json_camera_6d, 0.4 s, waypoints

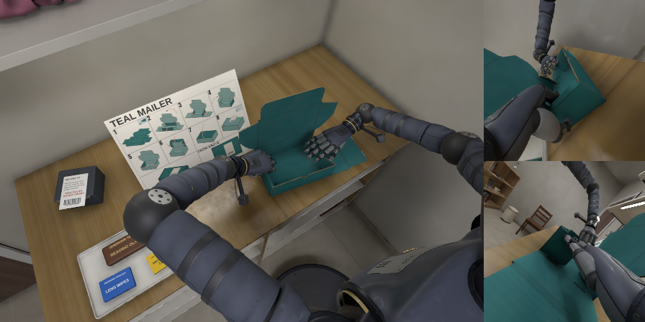R 295 -11 1014, -46 68 58, -67 17 -73, 30, tips 56 103 75, 28 144 96, 4 153 102, -18 145 97, -40 122 87. L 70 41 942, 12 25 96, -91 41 1, 12, tips 15 -39 120, 20 -65 123, 4 -67 123, -12 -67 121, -28 -71 109. Base. Camera 870, -1 -50 -86
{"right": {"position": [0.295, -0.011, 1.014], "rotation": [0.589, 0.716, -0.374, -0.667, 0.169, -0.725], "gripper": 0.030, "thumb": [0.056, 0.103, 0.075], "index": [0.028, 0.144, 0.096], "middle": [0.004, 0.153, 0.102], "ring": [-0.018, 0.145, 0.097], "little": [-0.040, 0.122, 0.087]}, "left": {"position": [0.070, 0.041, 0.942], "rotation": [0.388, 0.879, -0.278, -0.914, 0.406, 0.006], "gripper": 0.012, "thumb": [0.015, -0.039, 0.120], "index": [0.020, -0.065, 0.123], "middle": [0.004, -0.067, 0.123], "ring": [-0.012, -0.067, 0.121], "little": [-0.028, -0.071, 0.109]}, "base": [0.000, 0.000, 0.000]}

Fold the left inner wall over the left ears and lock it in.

{"right": {"position": [0.298, -0.005, 1.023], "rotation": [0.587, 0.712, -0.386, -0.682, 0.178, -0.709], "gripper": 0.027, "thumb": [0.055, 0.104, 0.075], "index": [0.029, 0.139, 0.101], "middle": [0.004, 0.154, 0.102], "ring": [-0.018, 0.145, 0.098], "little": [-0.040, 0.115, 0.093]}, "left": {"position": [0.072, 0.042, 0.952], "rotation": [0.392, 0.876, -0.280, -0.918, 0.391, -0.062], "gripper": 0.015, "thumb": [0.016, -0.035, 0.122], "index": [0.021, -0.066, 0.124], "middle": [0.004, -0.067, 0.124], "ring": [-0.012, -0.066, 0.121], "little": [-0.028, -0.067, 0.109]}, "base": [0.000, 0.000, 0.000]}
